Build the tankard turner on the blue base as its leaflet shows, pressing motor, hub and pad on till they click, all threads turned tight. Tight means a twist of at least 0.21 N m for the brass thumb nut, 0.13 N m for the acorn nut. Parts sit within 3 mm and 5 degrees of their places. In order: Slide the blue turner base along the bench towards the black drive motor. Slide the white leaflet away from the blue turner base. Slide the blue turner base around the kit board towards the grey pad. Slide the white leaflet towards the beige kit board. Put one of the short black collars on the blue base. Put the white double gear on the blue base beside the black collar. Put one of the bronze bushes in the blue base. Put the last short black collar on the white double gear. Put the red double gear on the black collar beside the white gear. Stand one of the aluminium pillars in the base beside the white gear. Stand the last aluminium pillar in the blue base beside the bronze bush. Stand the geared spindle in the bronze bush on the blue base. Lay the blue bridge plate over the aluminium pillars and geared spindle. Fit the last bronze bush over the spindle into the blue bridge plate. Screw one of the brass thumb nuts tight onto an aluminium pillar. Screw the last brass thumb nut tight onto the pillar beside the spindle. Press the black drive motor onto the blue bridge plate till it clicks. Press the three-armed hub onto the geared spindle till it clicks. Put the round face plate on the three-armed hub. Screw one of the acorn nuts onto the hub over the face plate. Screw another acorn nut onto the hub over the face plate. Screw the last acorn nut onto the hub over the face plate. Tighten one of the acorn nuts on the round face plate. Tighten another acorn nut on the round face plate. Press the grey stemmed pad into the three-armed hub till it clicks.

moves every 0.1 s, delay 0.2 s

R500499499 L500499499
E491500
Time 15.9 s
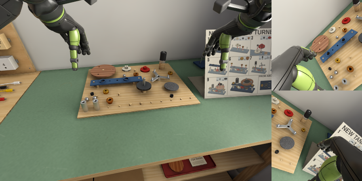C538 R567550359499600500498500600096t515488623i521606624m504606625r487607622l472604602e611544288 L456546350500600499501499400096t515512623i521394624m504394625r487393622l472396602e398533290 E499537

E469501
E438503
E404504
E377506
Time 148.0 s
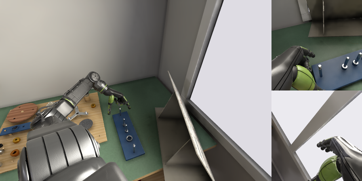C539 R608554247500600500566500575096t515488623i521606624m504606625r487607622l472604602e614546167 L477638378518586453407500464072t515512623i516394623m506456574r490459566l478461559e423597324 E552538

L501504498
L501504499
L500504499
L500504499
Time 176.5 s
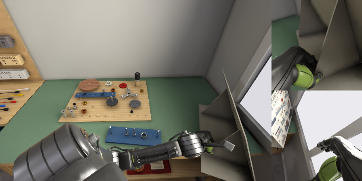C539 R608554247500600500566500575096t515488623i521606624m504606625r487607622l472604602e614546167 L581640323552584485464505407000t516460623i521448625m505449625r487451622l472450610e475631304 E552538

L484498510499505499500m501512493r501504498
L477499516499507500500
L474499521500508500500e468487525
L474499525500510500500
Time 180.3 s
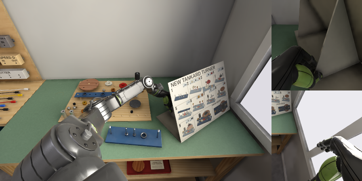C539 R608554247500600500566500575096t515488623i521606624m504606625r487607622l472604602e614546166 L551639381530583454412505453000t515460623i520448625m503449625r488453621l472451610e461600340 E552538

hold
Lm499511494
L497498498 B501500499
L495498498500499500500 B502501497
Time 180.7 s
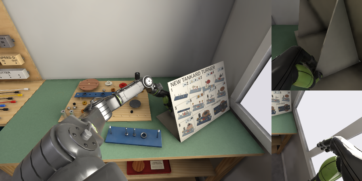C539 R608554247500600500566500575096t515488623i521606624m504606625r487607622l472604602e614546166 L551639381530584454412505453000t515460623i520448625m505449625r488454621l472451610e461600340 E552538

L493498498m503514492 B503502495
L492499497500498500500 B504503494
L490499497 B505503493
L488499496499498500500 B506503492
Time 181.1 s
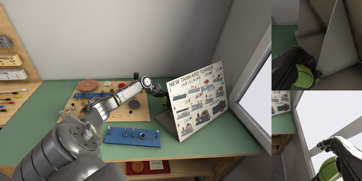C539 R608554247500600500566500575096t515488623i521606624m504606625r487607622l472604602e614546167 L548639380531584455413506452000t515460623i520448625m503449625r488453621l472451610e458601340 E552538

L486498495499498500500t503465481m501513493 B507504490
L484498494500498500500 B507505489
L483498494500498500500 B508505488
L482499494499497500500 B509505487
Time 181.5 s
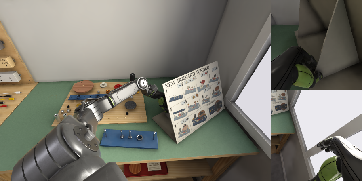C539 R608554247500600500566500575096t515488623i521606624m504606625r487607622l472604602e614546166 L543639379532584455414506449000t515460623i520448625m505449625r488453621l472451610e450600338 E552538

L481498493499497500500 B510505486
L480498492500497500500 B510506485
L479498491500497500500 B510506484
L479499491499497500500 B511506484
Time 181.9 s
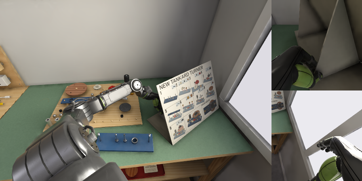C539 R608554247500600500566500575096t515488623i521606624m504606625r487607622l472604602e614546166 L535639376534584457417506445000t515460623i520448625m505449625r488454621l472451610e440598335 E552538

L479498491499497500500 B511506484
L479498491500497500500 B511507484
L478499490500497500500e477485493 B511507484
L478499490500497500500e478484493 B511506484
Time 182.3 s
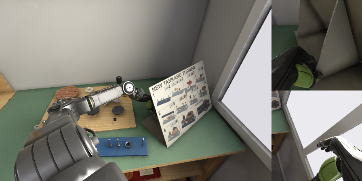C539 R608554247500600500566500575096t515488623i521606624m504606625r487607622l472604602e614546166 L526639373536584459419506441000t515460623i520448625m505449625r488454621l472451610e430594332 E552538

L479498489499497500500 B511506484
L480498488499498500500 B511506484
L481498489500498500500 B511506484
L482499490500497500500 B510506485
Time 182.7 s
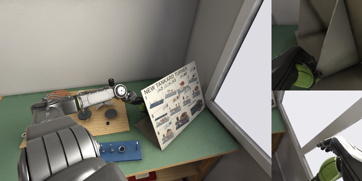C539 R608554247500600500566500575096t515488623i521606624m504606625r487607622l472604602e614546166 L517639369538583460422505438000t515460623i520448625m505449625r488454621l472451610e421588328 E552538

L483499490499497500500 B509506486
L483498490499498500500 B509505487
L485498491500498500500 B508505488
L487499491500498501500 B508504489
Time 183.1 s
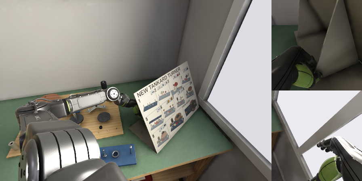C539 R608554247500600500566500575096t515488623i521606624m504606625r487607622l472604602e614546166 L509639365540583462425506434000t515460623i520448625m505449625r488454621l472451610e414588321 E552538

L488499492 B507504490
L489498493499499500500 B506503492
L491498494 B505503493
L493499495500499500500 B504502494
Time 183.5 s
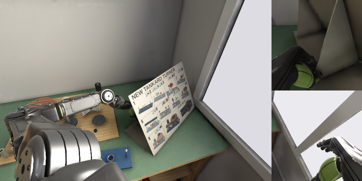C539 R608554247500600500566500575096t515488623i521606624m504606625r487607622l472604602e614546166 L504639362540584463427505432000t515460623i520448625m505449625r488454621l472451610e410588315 E552538

L495498495500499500500 B503502495
L496498496
B501501499
hold
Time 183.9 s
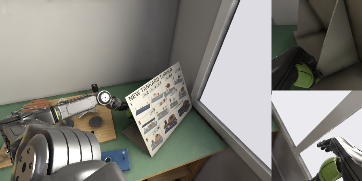C539 R608554247500600500566500575096t515488623i521606624m504606625r487607622l472604602e614546166 L501639361541584463428505431000t515460623i520448625m505449625r488454621l472451610e409589313 E552538

hold
L498499504500502500500
L496499509500503500500
L494498515500505500500
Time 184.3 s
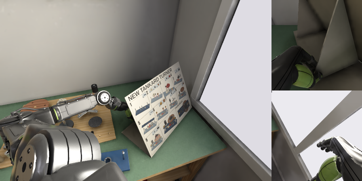C539 R608554247500600500566500575096t515488623i521606624m504606625r487607622l472604602e614546167 L501639362540584463427505432000t515460623i520448625m505449625r488454621l472451610e409589313 E552538

L492498519500508500500t504466481
L492498523500509500500
L492499524500510500500
L493498523500511500500
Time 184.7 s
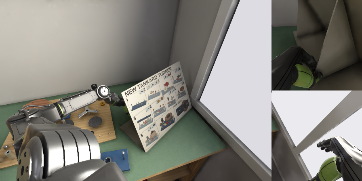C539 R608554247500600500566500575096t515488623i521606624m504606625r487607622l472604602e614546167 L498640369536584459420505440000t515460623i520448625m505449625r488454621l472451610e414590319 E552538

L494498520500511501500
L496498519500510501500
L497497518500510500500
L497497517500511500500
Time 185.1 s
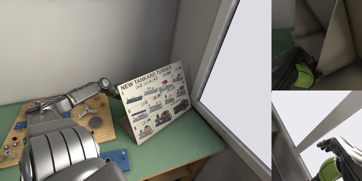C539 R608554247500600500566500575096t515488623i521606624m504606625r487607622l472604602e614546166 L495640379529583453411505454000t516460623i520448625m505450625r488455620l472451610e422589328 E552538

L497498517501511501500
L498498516501510501500
L500498515500510500500
L500498513500510500500t503465481i499521489r499499500
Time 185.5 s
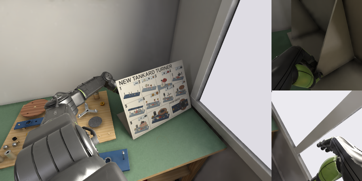C539 R608554247500600500566500575096t515488623i521606624m504606625r487607622l472604602e614546166 L494640387521584450405505469000t516460623i520448625m505450625r488456620l472451610e435590337 E552538

L501497510500508500500
L501497506500506500500t502465481m500511493r500502499
L501497503500504500500
hold
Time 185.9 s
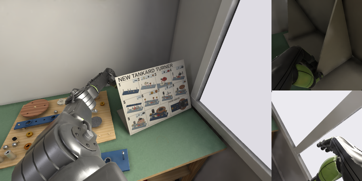C539 R608554247500600500566500575096t515488623i521606624m504606625r487607622l472604602e614546166 L494640391515583447402505480000t516461624i521448625m504451624r488455620l472451610e449589343 E552538

L500498499501501501500t501465481i498520489m503508495r500499501
hold
hold
hold
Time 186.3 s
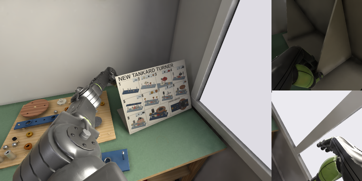C539 R608554247500600500566500575096t515488623i521606624m504606625r487607622l472604602e614546166 L494639392514584447402505482000t517461624i522447625m504451624r488457620l472451610e451588344 E552538

hold
L501497498
L501497497
hold
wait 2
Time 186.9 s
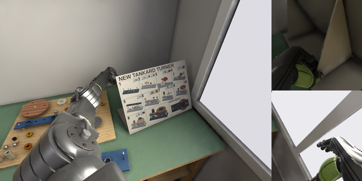C539 R608554247500600500566500575096t515488623i521606624m504606625r487607622l472604602e614546166 L494639392514584447402505482000t517461624i522447625m505451624r488456620l472451610e450589344 E552538

hold
L500499498
L501500497
L501501495
L501500492500499500500
L501499488500498500500
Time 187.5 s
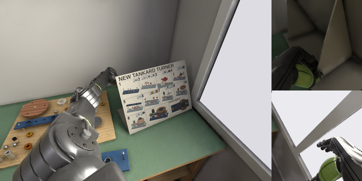C539 R608554247500600500566500575096t515488623i521606624m504606625r487607622l472604602e614546166 L494640392514584447402505482000t517461624i522447625m505451624r488456620l472451610e450589344 E552538

L502499484500498500500
L503499481500497500500
L504499479500496499500e470498487
L504499478500496499500
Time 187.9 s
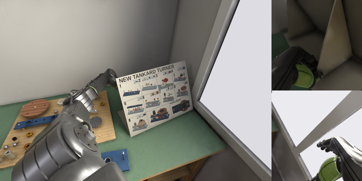C539 R608554247500600500566500575096t515488623i521606624m504606625r487607622l472604602e614546166 L495640387515584448402505479000t517460624i522447625m505451624r488456620l472451610e440591339 E552538

L504499478500496500500
L504499478500497500500
L504499481500497500500
L503499484500497500500
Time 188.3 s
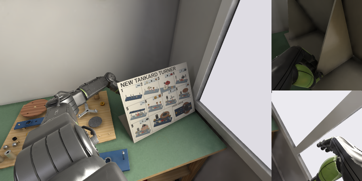C539 R608554247500600500566500575096t515488623i521606624m504606625r487607622l472604602e614546166 L497640378519584449404505472000t517460624i522447625m505451624r488456620l472451610e428589334 E552538

L502498488
L501496492t499465481i497520490m500509495
L500496498
L499496503
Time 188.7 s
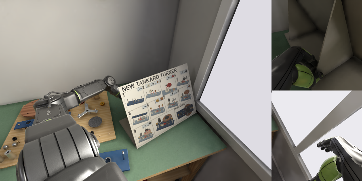C539 R608554247500600500566500575096t515488623i521606624m504606625r487607622l472604602e614546166 L498640373521584449405505469000t517460624i522447625m505451624r488456620l472451610e424587331 E552538

L498497507500502499500
L496498511500503500500
L495498515500504500500
L495498519500505500500
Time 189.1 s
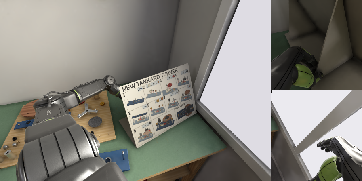C539 R608554247500600500566500575096t515488623i521606624m504606625r487607622l472604602e614546166 L498639375520584449405505471000t517460624i522447625m506450624r488456620l472451610e427588333 E552538

L494498520500505500500
L494498519500505500500
L495498516500504500500
L496497513500504500500
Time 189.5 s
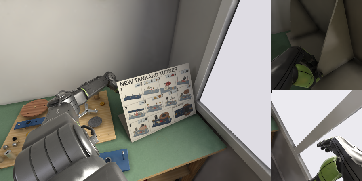C539 R608554247500600500566500575096t515488623i521606624m504606625r487607622l472604602e614546166 L495639383517583448403506477000t516460624i522447625m506450624r488456620l472451610e437590338 E552538

L497498509
L498498506501502501500
hold
hold
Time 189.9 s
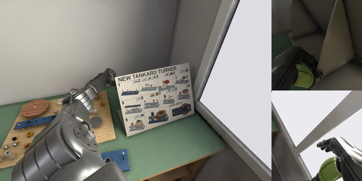C539 R608554247500600500566500575096t515488623i521606624m504606625r487607622l472604602e614546166 L494639389515583447402506482000t516460624i522447625m506450624r488456620l472451610e446589342 E552538

L499498498500500500500
Lt499466481i497521489r500501499
Lt499474487i498516492m499508496
Lt499491497i499506498m499503499
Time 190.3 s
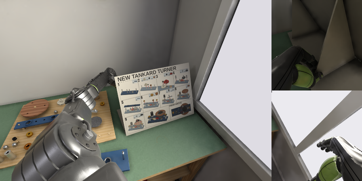C539 R608554247500600500566500575096t515488623i521606624m504606625r487607622l472604602e614546166 L493639390514584447402505482000t516460624i522447625m506450624r488456620l472451610e446589342 E552538

Lt500501500i499499500m500499500r500499500l500499500
Lt500503500i500497500m501497500r500496501l500496500
Lt500504500i500495500m501495500r500494501l500495500
Lt499516500i500482500m501484500r498476502l499478500
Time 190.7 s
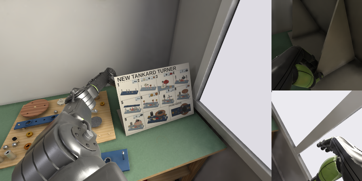C539 R608554247500600500566500575096t515488623i521606624m504606625r487607622l472604602e614546166 L493639390514584447402505482000t516462624i522446625m505449625r488456620l472450609e446589342 E552538

L500498499t499519500i499481500m500482500r499477502l500477500
Lt499514500m499483500r500483500
Li499494500r501489499l501491499
L500499498m498495500
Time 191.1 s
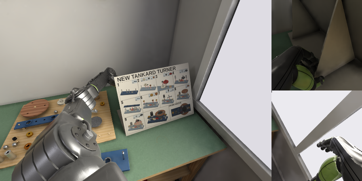C539 R608554247500600500566500575096t515488623i521606624m504606625r487607622l472604602e614546166 L494639390514584447402505482032t515478624i522429625m506433625r487433622l471429610e447589343 E552538

Lr500495500
hold
hold
hold
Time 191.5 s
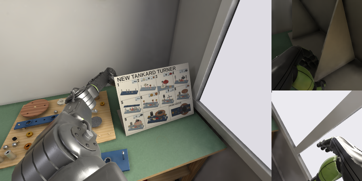C539 R608554247500600500566500575096t515488623i521606624m504606625r487607622l472604602e614546166 L494639390514584447402505483041t515481624i521425625m504425625r487425621l472424609e446589343 E552538

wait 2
L499498500
L497496506503499500500
L495494512507497499500
L493492517509496499500
L491491517509497500500
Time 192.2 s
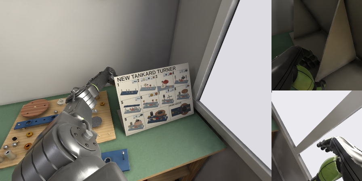C539 R608554247500600500566500575096t515488623i521606624m504606625r487607622l472604602e614546166 L492638393515586451402506481041t515481624i521425625m504425625r487425621l472424609e446588343 E552538

L482485512510497500500
L473478506510497499500
L467474501509497499500
L466473498508498500500
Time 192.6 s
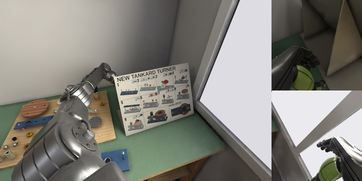C539 R608554247500600500566500575096t515488623i521606624m504606625r487607622l472604602e614546166 L485633399518592465403510477041t515481624i521425625m504425625r487425621l472424609e438584341 E552538

L470474496507498500500
L475476496506498500500e475489487
L477478495505496501500e479500485
L478480493503494501500e480504482
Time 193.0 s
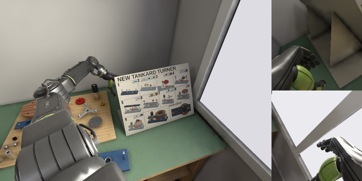C539 R608554247500600500566500575096t515488623i521606624m504606625r487607622l472604602e614546166 L472622400519595476404513475041t515481624i521425625m504425625r487425621l472424609e425576336 E552538

L479478491503493502500e482507482
L479478490503491503500
L476472486503486504500
L473466481503482505500
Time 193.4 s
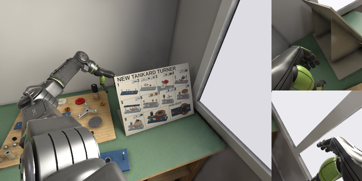C539 R608554247500600500566500575096t515488623i521606624m504606625r487607622l472604602e614546166 L463614397518597483407511465041t515481624i521425625m504425625r487425621l472424609e416580327 E552538

L470461478504479507500
L470460476503477507500
L477461472502474507500
L487464469502471507500e488503478
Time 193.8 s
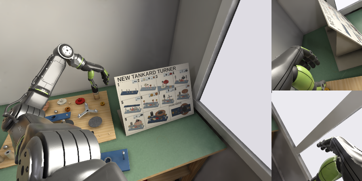C539 R608554247500600500566500575096t515488623i521606624m504606625r487607622l472604602e614546166 L450598389513599494422506438041t515481624i521425625m504425625r487425621l472424609e409587315 E552538

L502469466501470506500e490500483
L515474463500469505500e493497490
L523479464499471504500
L524483467499473504500
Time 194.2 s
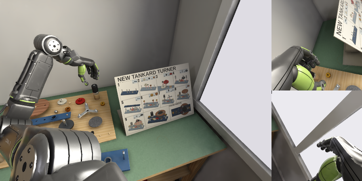C539 R608554247500600500566500575096t515488623i521606624m504606625r487607622l472604602e614546167 L449585375505600500456502410041t515481624i521425625m504425625r487425621l472424609e405587307 E552538

L520488475500479503500
L514491483500486502500
L507495491499494501500
L503498497499498500500
